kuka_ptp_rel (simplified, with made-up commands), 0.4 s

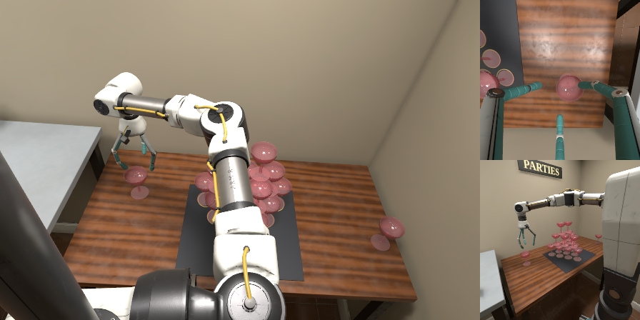R joints 99 2 -104 68 102 -80 9, 656 87 940, -1 0 -100, 58 82 -1, 88, tips 0 -50 199, 44 25 199, -44 25 200. Torso joints 358. Base. Camera -130 -147 1733, 71 -10 -70, -7 -99 7

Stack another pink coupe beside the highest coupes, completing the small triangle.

PTP_REL {A1 -2.43, A2 -2.76, A3 -0.16, A4 -4.21, A5 -1.20, A6 0.68, A7 -1.08}
GRIP(88.3)
